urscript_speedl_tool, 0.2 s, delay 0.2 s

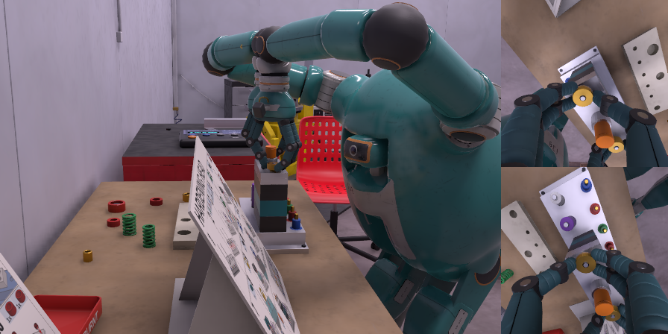R 40 229 1147, 0 100 1, 96 0 -29, 18, tips 0 -18 144, 12 16 145, -12 17 145. L 49 230 1037, 1 100 0, -88 0 47, 18, tips 0 18 144, 12 -17 145, -12 -18 145. Base. Camera 414, 0 22 97, 100 -1 0

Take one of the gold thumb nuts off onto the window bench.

speedl(in_tool([-0.001, -0.001, 0.004, 0.01, 0.00, -2.07]), a=5) # right
rq_move(249) # right
set_thumb([0.000, 0.000, 0.000]) # right
set_index([0.000, 0.000, 0.000]) # right
set_middle([0.000, 0.000, 0.000]) # right
speedl(in_tool([0.000, -0.003, 0.000, 0.02, 0.03, -2.07]), a=5) # left
rq_move(250) # left
set_thumb([0.000, 0.000, 0.000]) # left
set_index([0.000, 0.000, 0.000]) # left
set_middle([0.000, 0.000, 0.000]) # left
set_base([0.000, 0.000, 0.00])
